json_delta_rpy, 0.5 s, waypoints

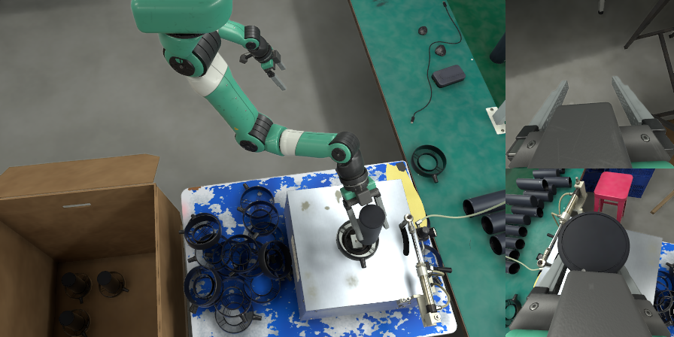R 438 -478 1068, 38 -60 -71, -91 -37 -17, 61. L 238 200 799, 48 0 -88, 0 -100 0, 80. Base. Camera 131 -884 2257, 0 44 -90, 100 1 0

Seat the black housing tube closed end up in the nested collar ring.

{"right": {"position": {"x": 7.0, "y": -13.5, "z": -2.9}, "rotation": {"roll": 4.9, "pitch": 12.1, "yaw": 9.5}, "grip": 0.64}, "left": {"position": {"x": 0.1, "y": 0.0, "z": 0.0}, "rotation": {"roll": 0.1, "pitch": 0.1, "yaw": 0.0}}, "base": {"forward": 0.1, "left": 0.1, "turn_left": 0.0}}
